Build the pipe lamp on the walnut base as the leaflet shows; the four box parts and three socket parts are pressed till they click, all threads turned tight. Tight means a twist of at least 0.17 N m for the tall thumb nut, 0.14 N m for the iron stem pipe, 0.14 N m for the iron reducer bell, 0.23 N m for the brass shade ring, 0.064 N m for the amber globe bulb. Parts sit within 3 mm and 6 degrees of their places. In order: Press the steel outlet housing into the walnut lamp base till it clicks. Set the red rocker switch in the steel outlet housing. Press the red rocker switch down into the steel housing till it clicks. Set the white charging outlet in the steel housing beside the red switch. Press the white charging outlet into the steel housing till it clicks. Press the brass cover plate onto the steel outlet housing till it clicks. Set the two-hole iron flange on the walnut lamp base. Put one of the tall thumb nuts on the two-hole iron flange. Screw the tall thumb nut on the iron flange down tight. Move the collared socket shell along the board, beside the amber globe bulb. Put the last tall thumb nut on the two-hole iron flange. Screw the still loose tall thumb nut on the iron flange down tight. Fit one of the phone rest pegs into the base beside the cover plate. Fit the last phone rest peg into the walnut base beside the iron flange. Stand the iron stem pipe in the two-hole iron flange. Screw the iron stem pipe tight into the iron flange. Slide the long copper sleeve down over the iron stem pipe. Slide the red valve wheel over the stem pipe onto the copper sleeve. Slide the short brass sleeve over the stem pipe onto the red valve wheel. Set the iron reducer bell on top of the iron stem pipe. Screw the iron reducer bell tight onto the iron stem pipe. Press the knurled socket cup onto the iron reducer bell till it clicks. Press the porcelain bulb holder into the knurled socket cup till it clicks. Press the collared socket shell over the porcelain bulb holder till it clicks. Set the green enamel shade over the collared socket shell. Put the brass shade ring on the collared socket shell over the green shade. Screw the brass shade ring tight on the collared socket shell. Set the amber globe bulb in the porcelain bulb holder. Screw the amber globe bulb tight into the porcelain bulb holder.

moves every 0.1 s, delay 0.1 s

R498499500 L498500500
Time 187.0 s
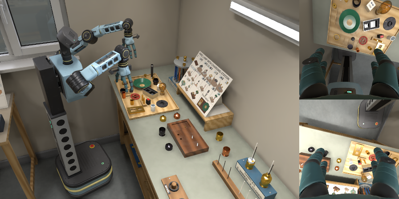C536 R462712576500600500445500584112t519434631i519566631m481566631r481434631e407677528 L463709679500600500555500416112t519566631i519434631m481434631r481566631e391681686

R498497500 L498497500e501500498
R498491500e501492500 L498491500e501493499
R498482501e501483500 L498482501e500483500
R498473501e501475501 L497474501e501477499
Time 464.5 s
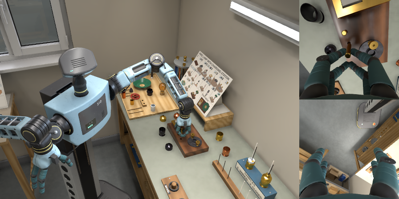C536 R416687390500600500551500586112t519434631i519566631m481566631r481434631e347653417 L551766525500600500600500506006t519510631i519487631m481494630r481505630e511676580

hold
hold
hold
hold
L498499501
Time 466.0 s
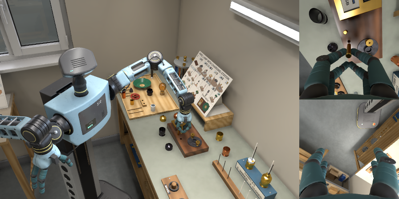C536 R416687390500600500551500586112t519434631i519566631m481566631r481434631e347653417 L551756525500600500600500506006t519510631i519488631m481494630r481505630e508673583

hold
L499498501
hold
hold
L499499501
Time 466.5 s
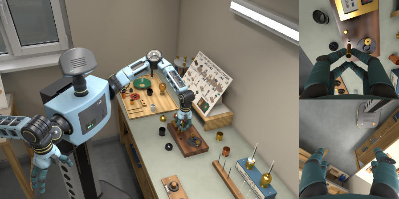C536 R416687390500600500551500586112t519434631i519566631m481566631r481434631e347653417 L551753525500600500600500506006t519510631i519488631m481494630r481505630e508672583

L501497504500499500500
L503495509500497500500
L506492517500495500500
L508488525500494500500e491497512
L510485532500492500500e488495515
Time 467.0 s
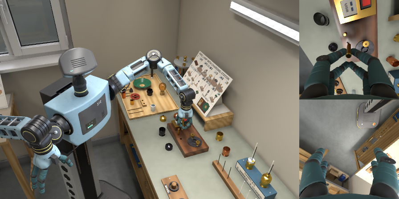C536 R416687390500600500551500586112t519434631i519566631m481566631r481434631e347653417 L553751530500600500599500511006t519510631i519488631m481494630r481505630e507673586

L510483538500490500500e486495517
L509483543500488500500e484497520
L507484547501487500500e482499522
L503486549501486500500e480501523
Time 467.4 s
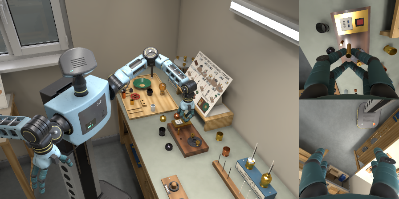C536 R416687390500600500551500586112t519434631i519566631m481566631r481434631e347652417 L557746543500600499597500523006t519510631i519488631m481494630r481505630e501672593

L499490548501485500500e479507525
L494496544501485500500e479520528
L490503534501487500500e482540529
L489507520501491500500e487559525
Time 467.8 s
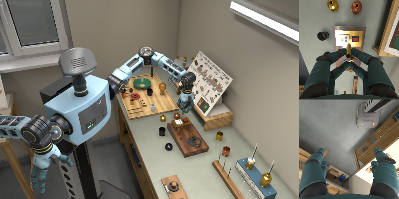C536 R416687390500600500551500586112t519434631i519566631m481566631r481434631e347653417 L556744557500600499593500537006t519510631i519488631m481494630r481505630e496674599

Re500500500 L490508507e494562515
L492507499e499542506
L493507494501499500500
L492507490501500500500e502515499
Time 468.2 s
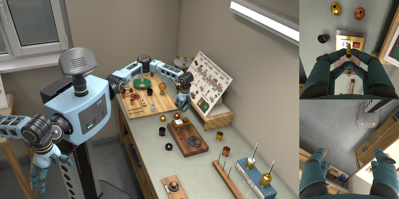C536 R416687390500600500551500586112t519434631i519566631m481566631r481434631e347653417 L553747559500600500591500542006t519510631i519488631m481494630r481505630e493693606

L491507483501502500500e505524496
L491506476500504500500e509520493
L492503468500507500500e514513489
L493499463500509500500e517505486
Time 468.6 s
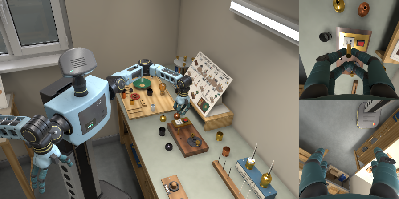C536 R416687390500600500551500586112t519434631i519566631m481566631r481434631e347652417 L551749552500600500592500540006t519510631i519488631m481494630r481505630e495699604

L495494461500510500500e519501484
L496488461500511500500e521499481
L497483463500512500500e521496480
L498479466500512500500e520492480
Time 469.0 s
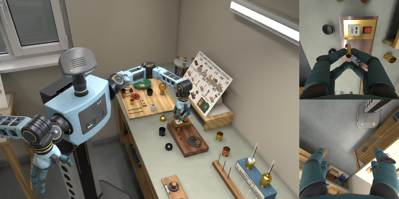C536 R416687390500600500551500586112t519434631i519566631m481566631r481434631e347652417 L550748541500600500595500530006t519510631i519488631m481494630r481505630e499700600

L500477469500512500500e518487481
L501475474500511500500e516484483
Re500500499 L501474478499510500500e512482485
L501474483499508499500e509482487
